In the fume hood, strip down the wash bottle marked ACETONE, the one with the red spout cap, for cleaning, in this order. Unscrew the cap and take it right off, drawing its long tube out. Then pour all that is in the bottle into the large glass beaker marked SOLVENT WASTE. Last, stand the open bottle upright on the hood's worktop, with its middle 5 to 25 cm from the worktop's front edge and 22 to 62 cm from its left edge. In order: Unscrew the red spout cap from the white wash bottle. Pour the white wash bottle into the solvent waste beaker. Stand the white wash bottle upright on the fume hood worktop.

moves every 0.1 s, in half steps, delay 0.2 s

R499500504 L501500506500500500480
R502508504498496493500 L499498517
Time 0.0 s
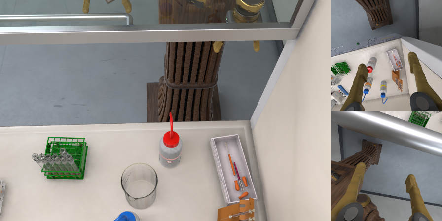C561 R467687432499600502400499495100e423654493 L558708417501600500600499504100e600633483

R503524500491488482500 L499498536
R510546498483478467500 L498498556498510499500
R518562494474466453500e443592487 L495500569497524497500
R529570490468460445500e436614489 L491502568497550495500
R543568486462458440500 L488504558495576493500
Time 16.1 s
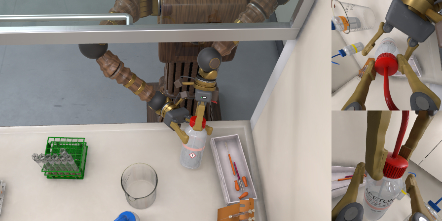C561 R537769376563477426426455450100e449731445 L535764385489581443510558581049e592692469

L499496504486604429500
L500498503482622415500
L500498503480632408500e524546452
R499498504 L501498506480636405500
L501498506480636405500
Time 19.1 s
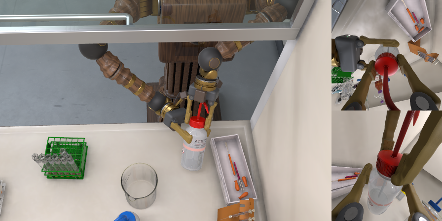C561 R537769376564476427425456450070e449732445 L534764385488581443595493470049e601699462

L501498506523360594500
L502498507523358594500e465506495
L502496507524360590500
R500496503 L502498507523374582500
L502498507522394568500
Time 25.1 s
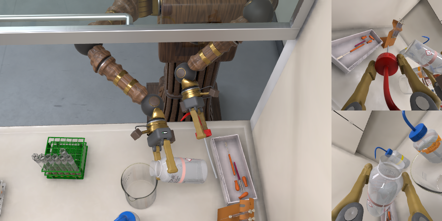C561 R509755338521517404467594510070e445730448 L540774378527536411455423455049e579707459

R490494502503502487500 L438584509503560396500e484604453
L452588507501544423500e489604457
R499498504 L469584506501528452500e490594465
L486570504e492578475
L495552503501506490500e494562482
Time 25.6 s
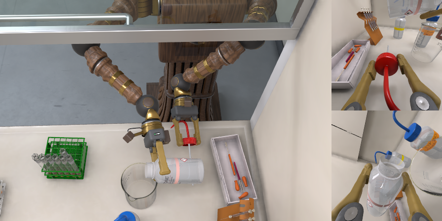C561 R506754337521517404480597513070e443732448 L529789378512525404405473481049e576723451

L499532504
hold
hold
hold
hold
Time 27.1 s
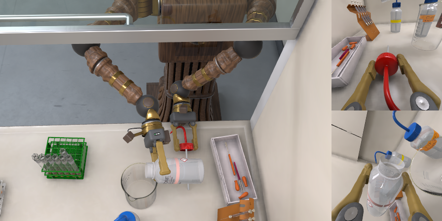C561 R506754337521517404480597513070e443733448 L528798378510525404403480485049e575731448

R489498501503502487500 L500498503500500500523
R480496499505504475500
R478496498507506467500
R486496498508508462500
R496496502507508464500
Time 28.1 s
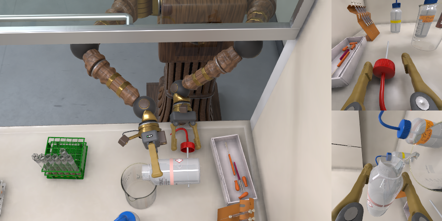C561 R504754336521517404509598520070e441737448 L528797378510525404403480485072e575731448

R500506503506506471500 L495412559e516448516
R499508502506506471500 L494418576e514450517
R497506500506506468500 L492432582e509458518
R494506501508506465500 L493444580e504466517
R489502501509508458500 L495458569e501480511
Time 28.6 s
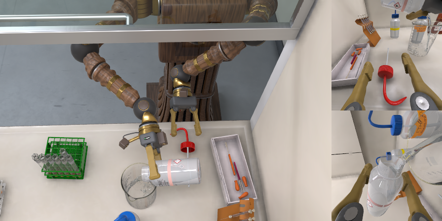C561 R504756335521517404528593523070e441740448 L527782386509525404403480485072e577720452

R487498500511508452500 L496470554
R483494499511510446500 L496480536
R480488499512510442500
R480486499512510442500
R482486500511510446500
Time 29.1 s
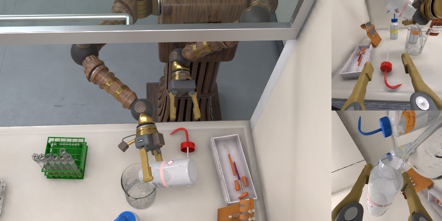C561 R502756334521517404555579526070e440745448 L526776397509525404403480485072e577712456

R483488502510508456500
R487492503507506467500
R492494504
hold
hold
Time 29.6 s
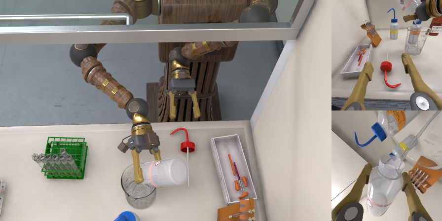C561 R498754333521518404577557527070e438748448 L526775398510525404403480485072e577712456

hold
hold
hold
hold
hold
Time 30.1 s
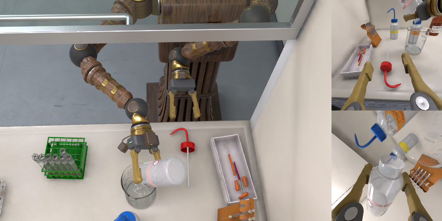C561 R498753333521517404579555527070e438748448 L526775397510525404403480485072e577712456

hold
hold
hold
hold
hold
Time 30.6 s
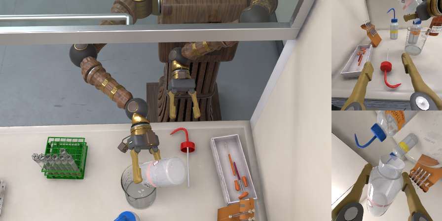C561 R498753333521517404579555527070e438748448 L526775397510525404403480485072e577712456

hold
hold
hold
hold
hold
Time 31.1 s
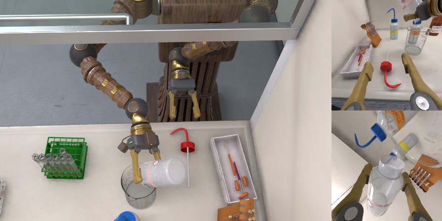C561 R498753333521517404579555527070e438748448 L526775397510525404403480485072e577712456

hold
hold
hold
hold
R505496507498498512500e527502483
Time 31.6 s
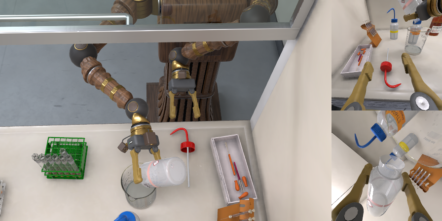C561 R498753333521517404579555527070e438748448 L526775397510525404403480485072e577712456

R509492508495496527500e530494483
R515488513490492549500
R516482521488488565500
R508480538487488578500
R495480556489488582500
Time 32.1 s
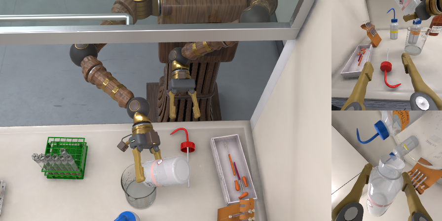C561 R500753334521517404569567527070e439747448 L526775397510525404403480485072e578712456

R479480576491490586500
R467480592494490586500
R457482605495492587500e460448545
R450484610498492587500
R447490604498494587500
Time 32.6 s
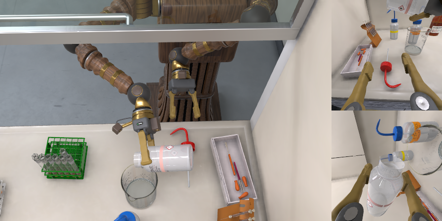C561 R497749345518520404522594524070e434736454 L526775397510525404403480485072e578712456

R445498595498494587500
R445506579498494587500
R445512566498494587500
R445520551498494587500
R445526538498494587500
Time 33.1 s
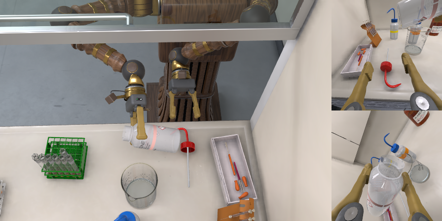C561 R488748363509526404467592521070e424727466 L526775397510525404403480485072e577712456

R445534522497494588500e504496498
R447542511497494588500
R448548501495494587500
R448554493497494586500
R448560491497494586500
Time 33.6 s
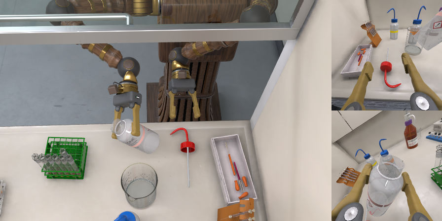C561 R477754368498525403421559517070e421725472 L526775398510525404403480485072e577712456

R449568489498494584500
R457576493497494573500
R467580496498496556500
R480572499497498534500e524532452
R489560501e520534457
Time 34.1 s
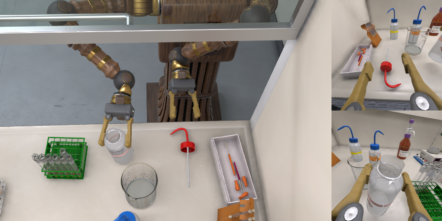C561 R468766365490519402401511512070e422725471 L526775398510525404403480485072e577712456

R496544502
R497532503
R499518504
hold
hold
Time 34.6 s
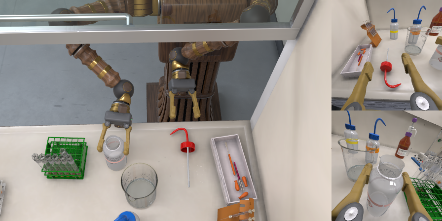C561 R466776365488517402401500512070e423730467 L526775397510525404403480485072e577712456

hold
R499506504503500500530
hold
hold
hold
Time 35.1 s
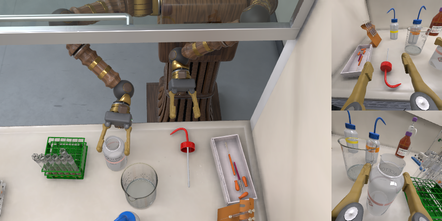C561 R466777365488517402401500512082e423730466 L526775398510525404403480485072e577712456

R499496507
R502490520
R504478539
R508464566
R509452586
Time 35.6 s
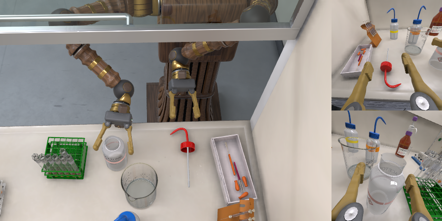C561 R466777366488518402401500512100e422730467 L526775397510525404403480485072e577712456

R510452591
R509454586
R506462570
R504470555e493498512
R502480535
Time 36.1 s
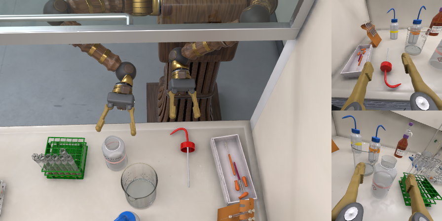C561 R468769380489518402401501512100e417728475 L526775398510525404403480485072e577712456

R501488521
hold
hold
hold
hold
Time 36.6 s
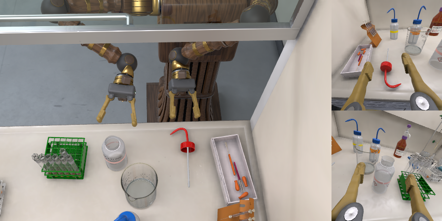C561 R469766386488518402401500512100e415728480 L526775397510525404403480485072e577712456

hold
hold
hold
hold
hold
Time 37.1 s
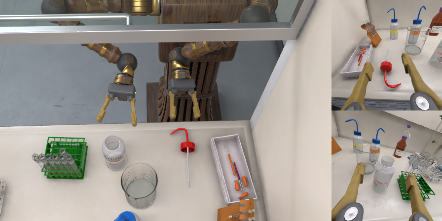C561 R469766386488518402401500512100e415728480 L526775398510525404403480485072e577712456

hold
hold
hold
hold
hold
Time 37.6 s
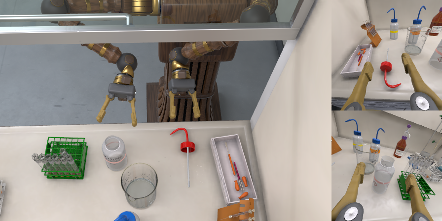C561 R469766386488518402401500512100e415728480 L526775398510525404403480485072e577712456

hold
hold
hold
hold
hold
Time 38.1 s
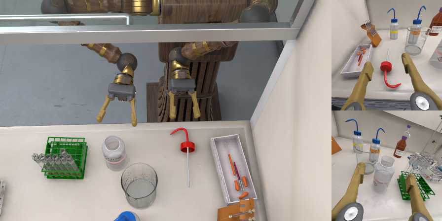C561 R469766386488518402401500512100e415728480 L526775398510525404403480485072e577712456

done
